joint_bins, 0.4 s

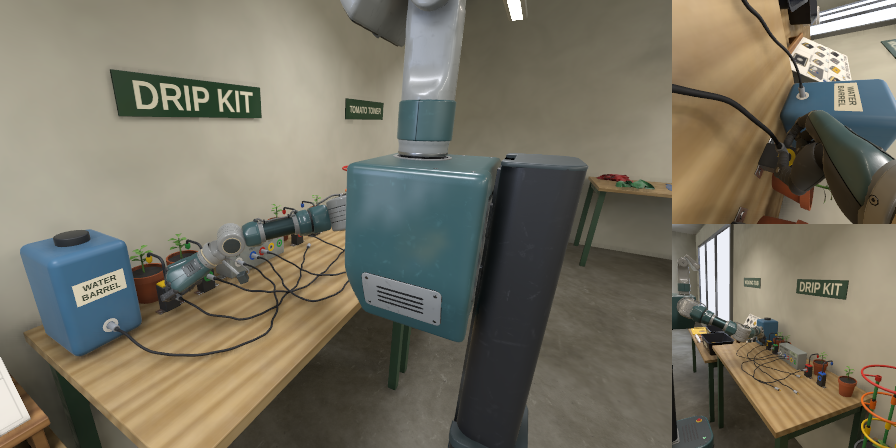R joints 64 28 -81 78 61 -30 -47, 680 17 48, 66 -4 -75, 5 100 -1, 1, tips 18 37 106, 18 61 107, 6 45 63, -10 43 56, -22 42 51. Torso joints 743. Base. Camera -74 457 513, 48 -82 -31, -86 -51 2

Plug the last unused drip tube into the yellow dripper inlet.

130 125 127 120 138 130 118 1 129 134 123 129 123 124 128 128 128 128 128 128 128 128 128 128 128 128 128
